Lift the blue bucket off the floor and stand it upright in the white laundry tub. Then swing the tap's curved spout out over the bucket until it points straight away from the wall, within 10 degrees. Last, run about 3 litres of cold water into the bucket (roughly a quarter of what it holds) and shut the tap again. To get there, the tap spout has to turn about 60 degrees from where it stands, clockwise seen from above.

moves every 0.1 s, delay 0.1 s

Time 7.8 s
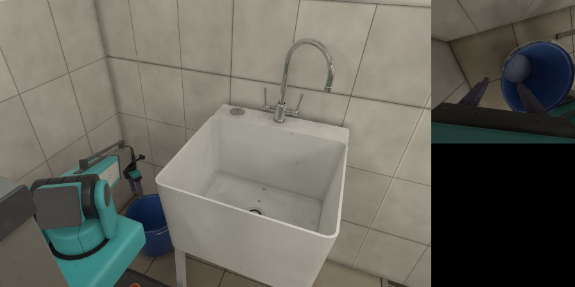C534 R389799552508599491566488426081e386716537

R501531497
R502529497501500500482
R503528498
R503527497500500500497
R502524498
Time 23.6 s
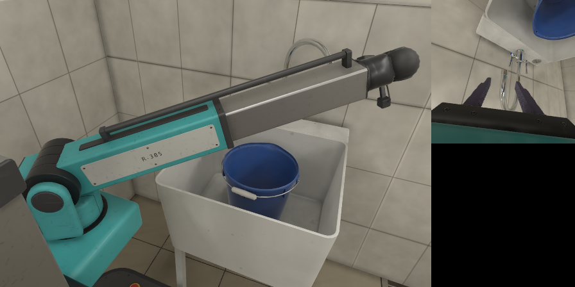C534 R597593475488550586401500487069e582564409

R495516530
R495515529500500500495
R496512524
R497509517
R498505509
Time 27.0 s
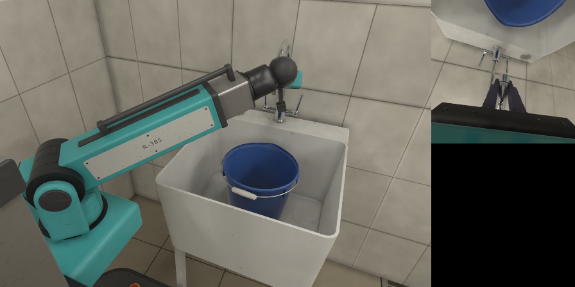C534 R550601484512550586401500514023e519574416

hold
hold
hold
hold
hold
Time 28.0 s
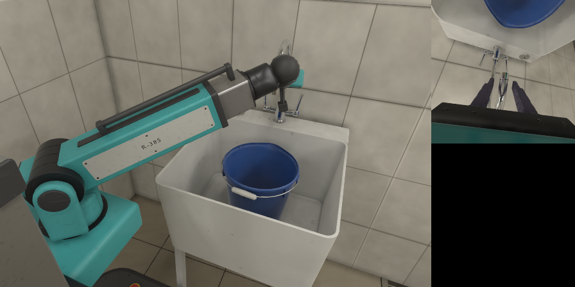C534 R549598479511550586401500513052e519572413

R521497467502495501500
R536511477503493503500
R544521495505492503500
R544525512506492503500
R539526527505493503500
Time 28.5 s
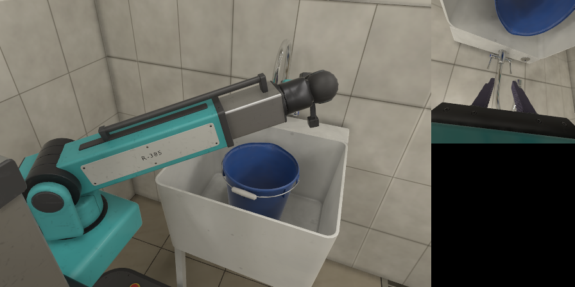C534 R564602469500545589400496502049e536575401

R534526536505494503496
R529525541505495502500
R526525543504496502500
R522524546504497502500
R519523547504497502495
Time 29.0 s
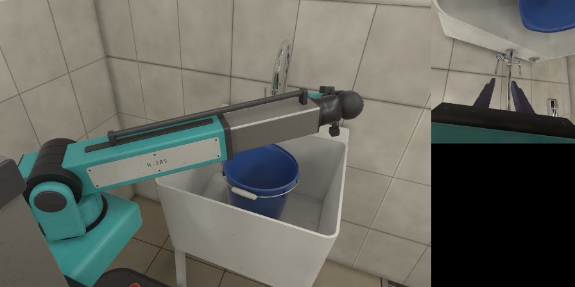C534 R580615488488537592401492491045e562591415

R513521548503498502500
R506520548502498501494
R500516542
R496513535500500500496
R495509527
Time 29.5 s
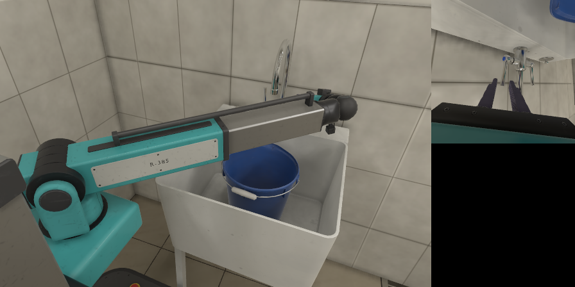C534 R584625512484532593401490487030e572603436

R496507521
R498504512
hold
hold
R501500500500500500479
hold
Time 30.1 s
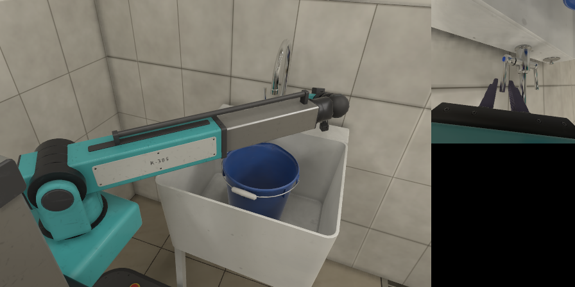C534 R583628519484533593401490487030e571605444

R500500500
hold
hold
hold
hold
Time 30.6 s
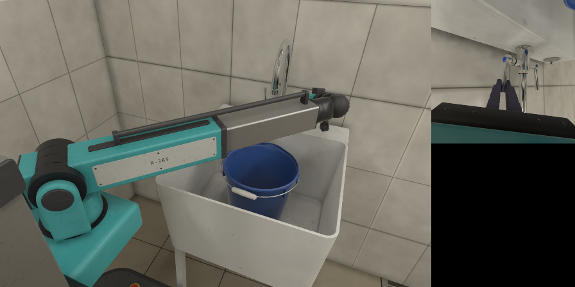C534 R583628519484533593401490487013e571605444

R500499500500500500495
R500499500500500500504
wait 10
R498498497502500497500
R497499493504499494500
R495499488506497490500
R493501485507496486500
R493503484507496483500
R492505484508496482500
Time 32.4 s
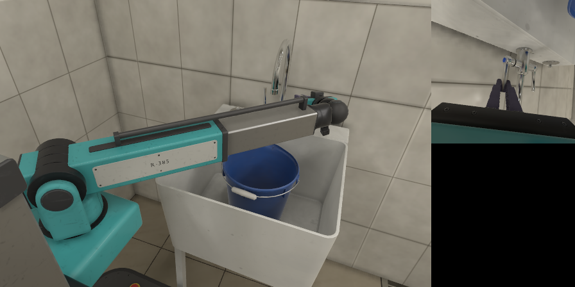C534 R581628515486525596401505484013e568611438

R493507485507496481500
R493508487507496481500
R493509489506497480500
R494509491506497480500
R494509493506497480500
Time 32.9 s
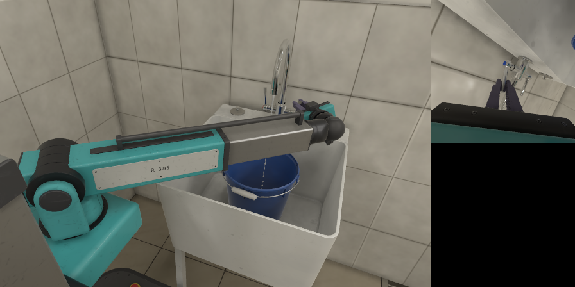C534 R579631508486516598409536481014e565619431

R495509495506498480504
R496510495506499480490
R497510496505499480500
R498509497505499479500
R498509498505499479500
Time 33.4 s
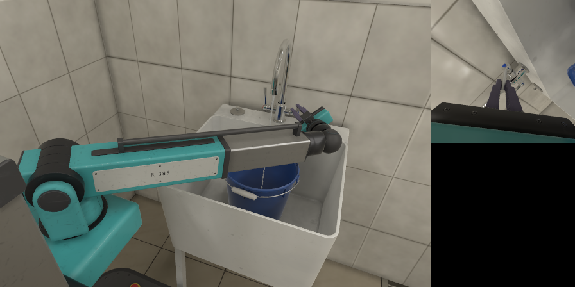C534 R577634505486510598423562482014e564625428

R499509499505500480500
R500507500506501480495
R501506500506501480500
R501506500505501480500
R502505501505501481504
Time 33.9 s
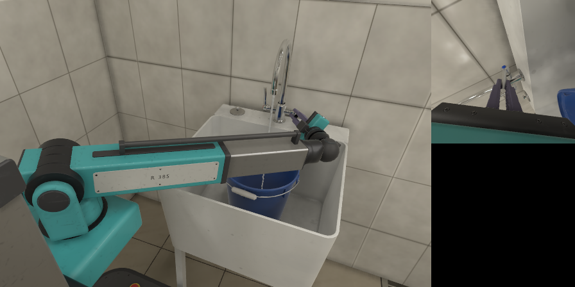C534 R576638504485506599448585487013e563631427

R502505501505501483500
R502503501505501486500
R502502501504502490500
R502501502503502494500
R502499502502502497500
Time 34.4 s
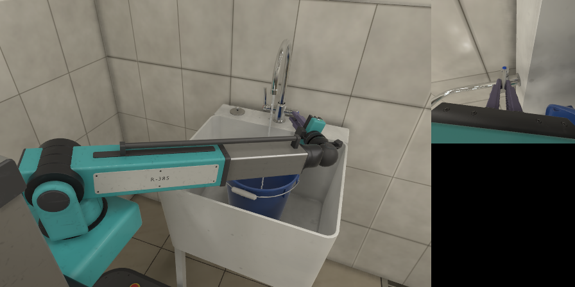C534 R576641503485504599471595491013e563634426

hold
hold
hold
hold
hold
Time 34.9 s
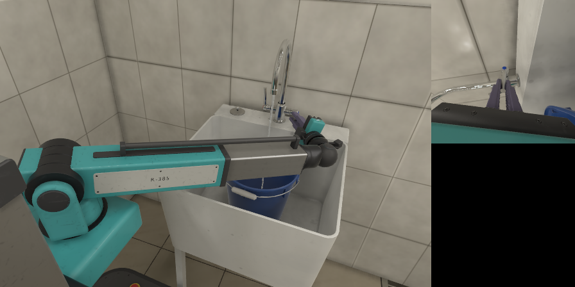C534 R576641503485504599473596492013e563634426

hold
hold
hold
hold
hold
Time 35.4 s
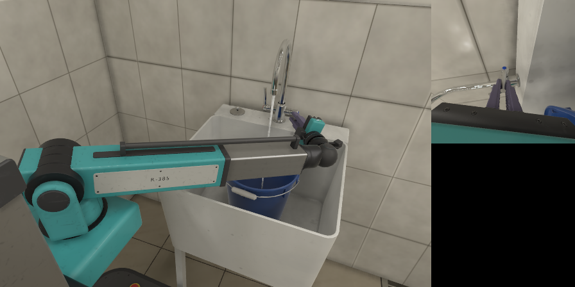C534 R576641503485504599473596492013e563634426

hold
hold
hold
hold
hold
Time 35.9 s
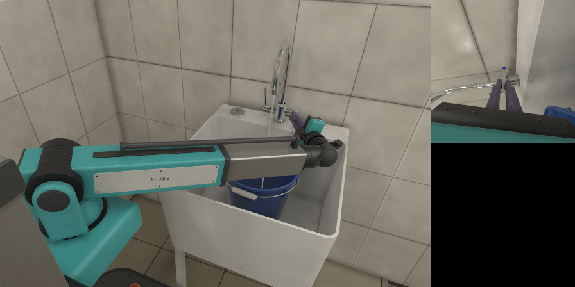C534 R576641503485504599473596492013e563634426

hold
hold
hold
hold
hold
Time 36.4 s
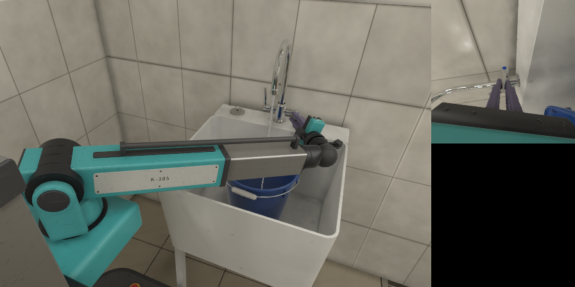C534 R576641503485504599473596492013e563634426

hold
hold
hold
hold
hold
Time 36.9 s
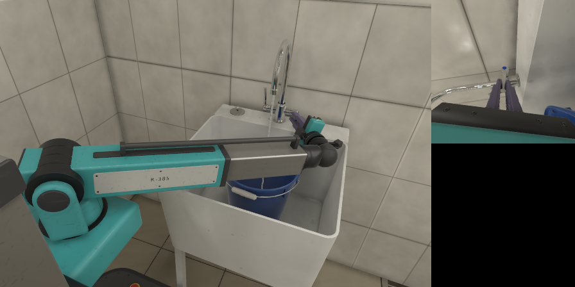C534 R576641503485504599473596492013e563634426

hold
hold
hold
hold
hold
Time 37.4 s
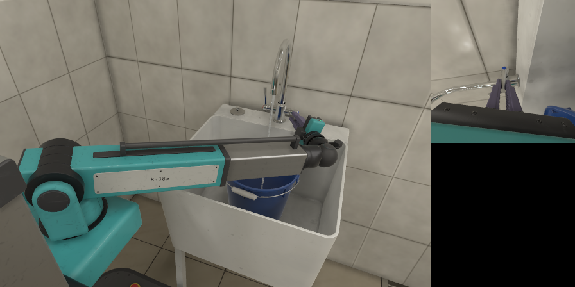C534 R576641503485504599473596492013e563634426

hold
hold
hold
hold
hold
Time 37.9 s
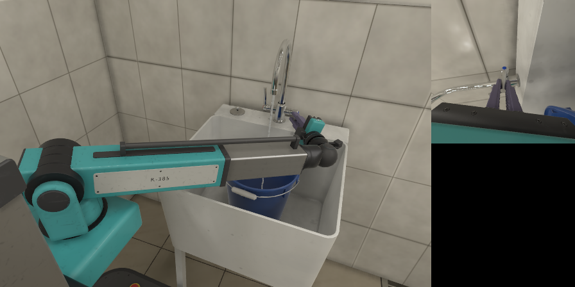C534 R576641503485504599473596492013e563634426

hold
hold
hold
hold
hold
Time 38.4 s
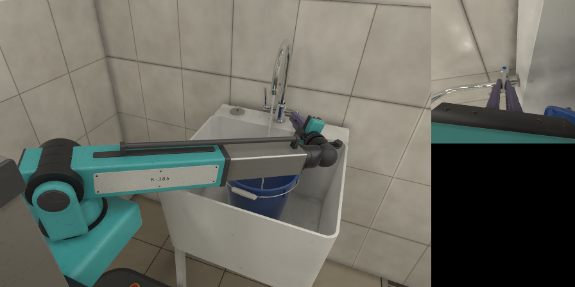C534 R576641503485504599473596492013e563634426

hold
hold
hold
hold
hold
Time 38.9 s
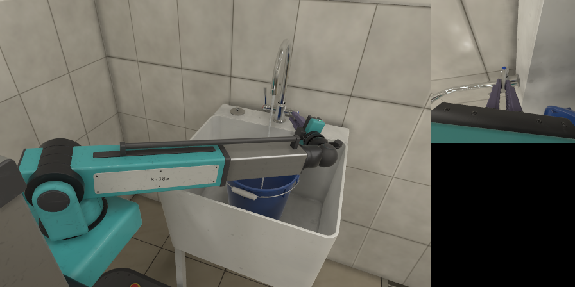C534 R576641503485504599473596492013e563634426

hold
hold
hold
hold
hold
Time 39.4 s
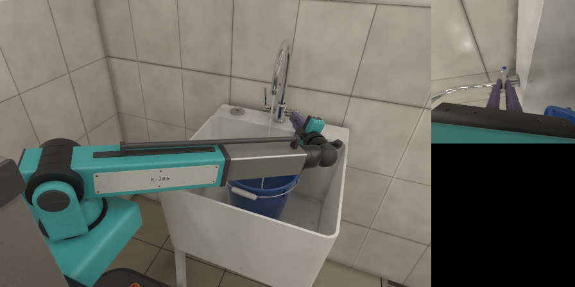C534 R576641503485504599473596492013e563634426

hold
hold
hold
hold
hold
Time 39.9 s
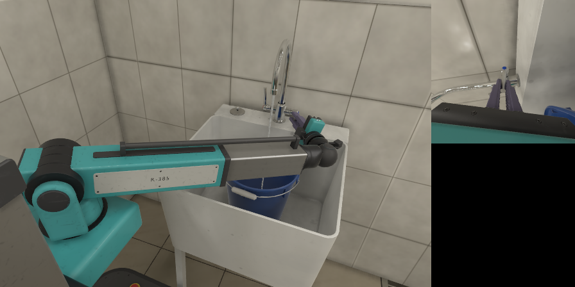C534 R576641503485504599473596492013e563634426

hold
hold
hold
hold
hold
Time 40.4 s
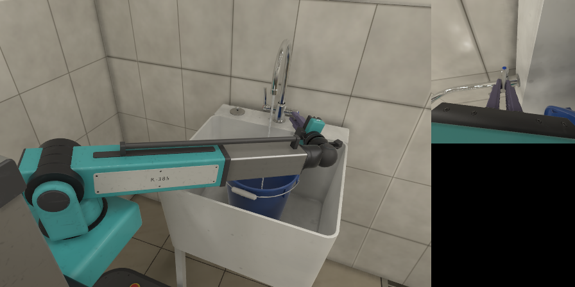C534 R576641503485504599473596492013e563634426

hold
hold
hold
hold
hold
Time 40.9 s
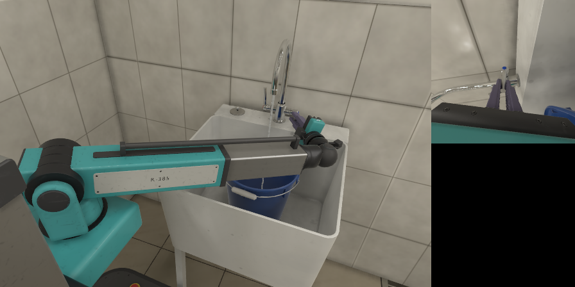C534 R576641503485504599473596492013e563634426

hold
hold
hold
hold
hold
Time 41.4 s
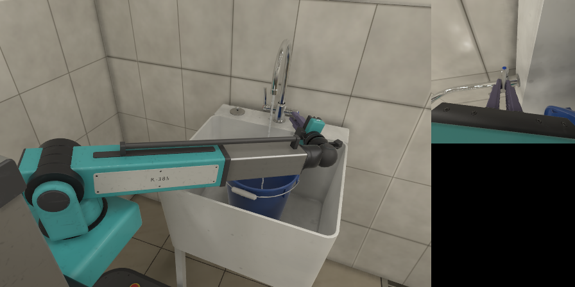C534 R576641503485504599473596492013e563634426

hold
hold
hold
hold
hold
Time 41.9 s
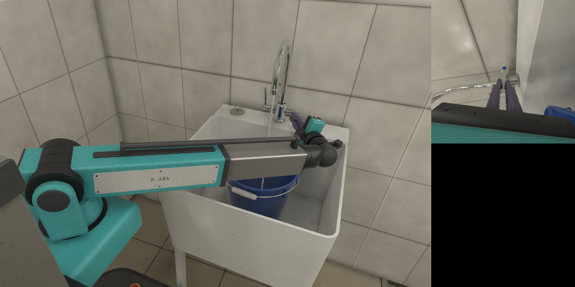C534 R576641503485504599473596492013e563634426

hold
hold
hold
hold
hold
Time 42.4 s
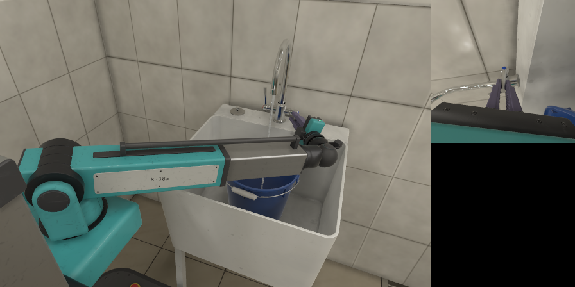C534 R576641503486504599473596492013e563634426

hold
hold
hold
hold
hold
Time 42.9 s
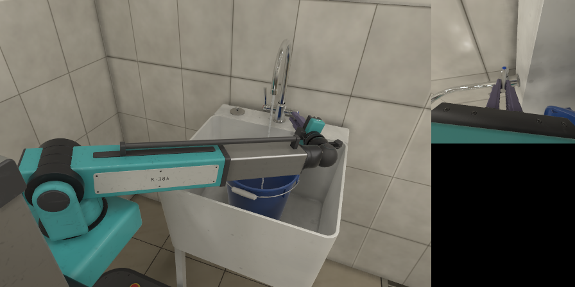C534 R576641503486504599473596492013e563634426

hold
hold
hold
hold
hold
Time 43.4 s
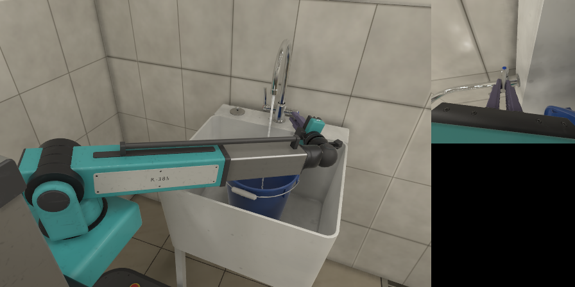C534 R576641503486504599473596492013e563634426

hold
hold
hold
hold
hold
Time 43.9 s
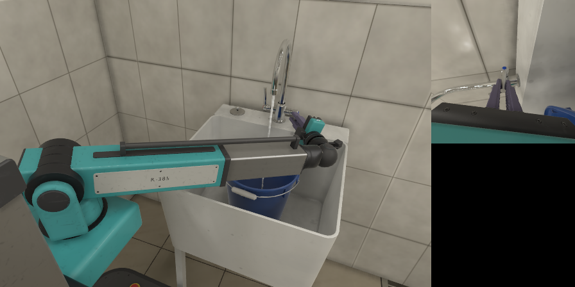C534 R576641503486504599473596492013e563634426

hold
hold
hold
hold
hold
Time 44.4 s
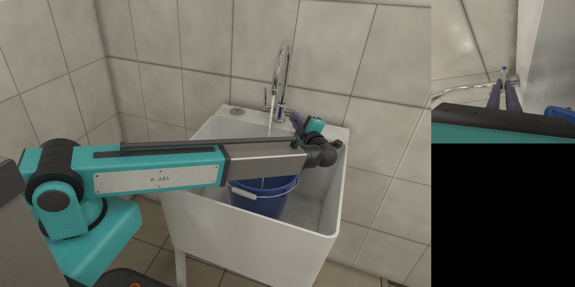C534 R576641503486504599473596492013e563634426

hold
hold
hold
hold
hold
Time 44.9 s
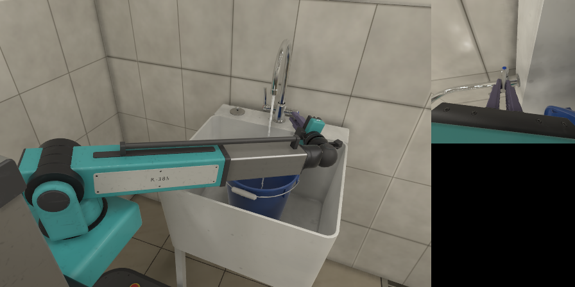C534 R576641503486504599473596492013e563634426

hold
hold
hold
hold
hold
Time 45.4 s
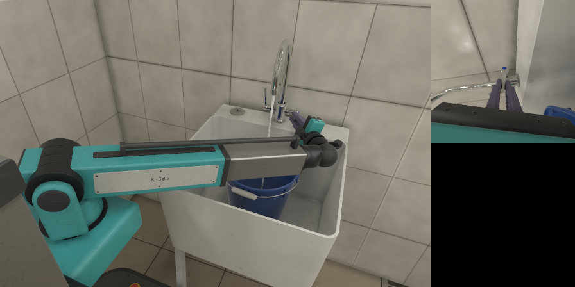C534 R576641503486504599473596492013e563634426

hold
hold
hold
hold
hold
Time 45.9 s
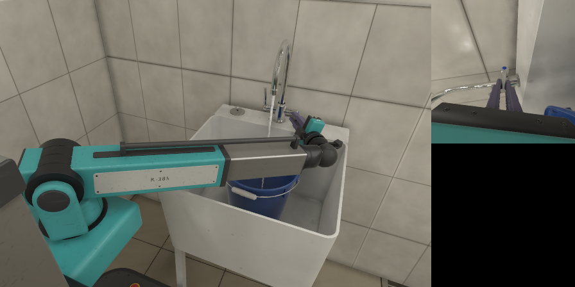C534 R576641503486504599473596492013e563634426

hold
hold
hold
hold
hold
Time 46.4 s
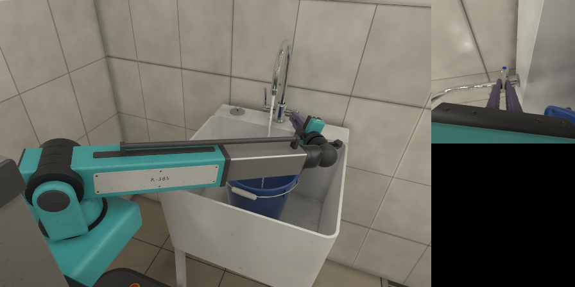C534 R576641503486504599473596492013e563634426

hold
hold
hold
hold
hold
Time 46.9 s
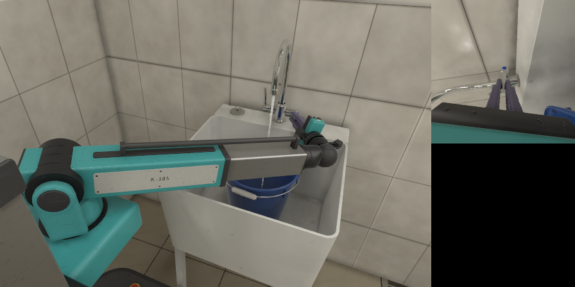C534 R576641503486504599473596492013e563634426

hold
hold
hold
hold
hold
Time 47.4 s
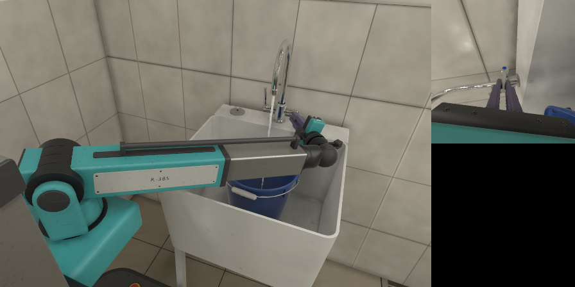C534 R576641503486504599473596492013e563634426

hold
hold
hold
hold
hold
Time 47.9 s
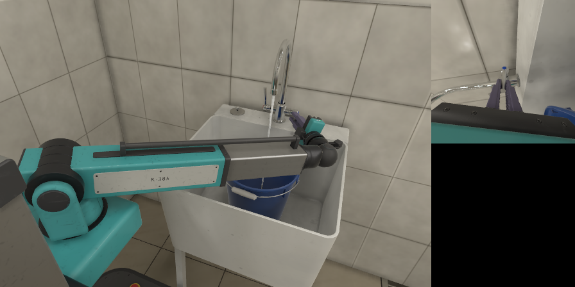C534 R576641503486504599473596492013e563634426

hold
hold
hold
hold
hold
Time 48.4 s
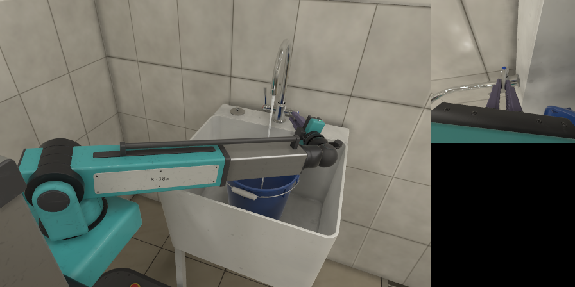C534 R576641503486504599473596492013e563634426

hold
hold
hold
hold
hold
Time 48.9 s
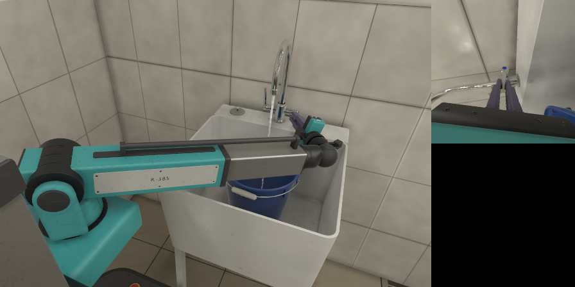C534 R576641503486504599473596492013e563634426

hold
hold
hold
hold
hold
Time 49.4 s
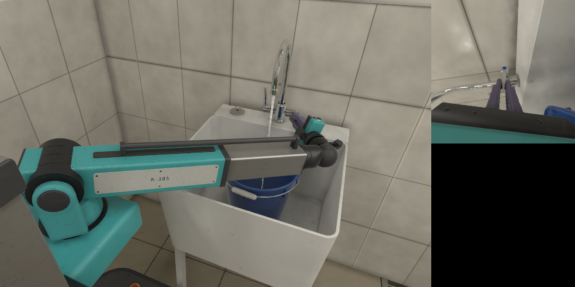C534 R576641503486504599473596492013e563634426

hold
hold
hold
hold
hold
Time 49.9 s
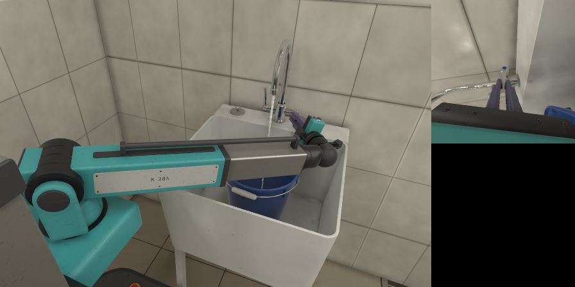C534 R576641503486504599473596492013e563634426

hold
hold
hold
hold
hold
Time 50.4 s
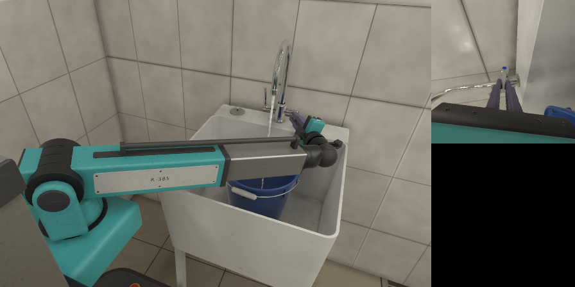C534 R576641503486504599473596492013e563634426

hold
hold
hold
hold
hold
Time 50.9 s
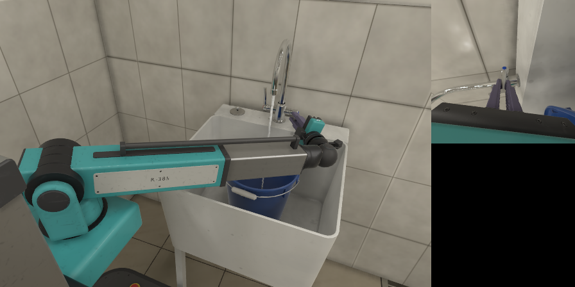C534 R576641503486504599473596492013e563634426

hold
hold
hold
hold
hold
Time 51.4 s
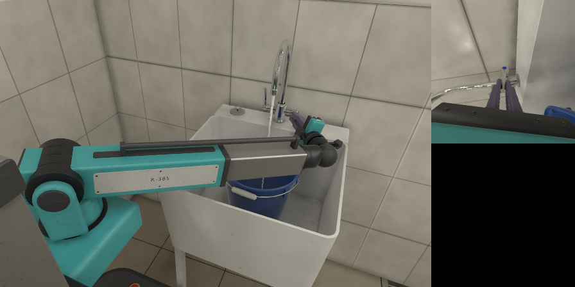C534 R576641503486504599473596492013e563634426

hold
hold
hold
hold
hold
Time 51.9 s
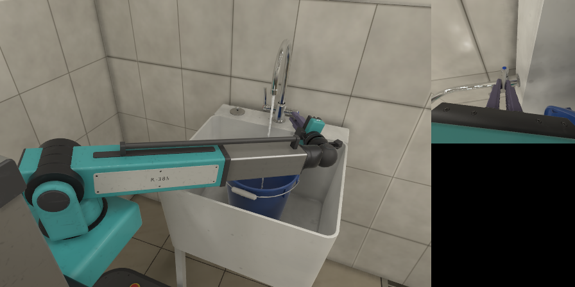C534 R576641503486504599473596492013e563634426

hold
hold
hold
hold
hold
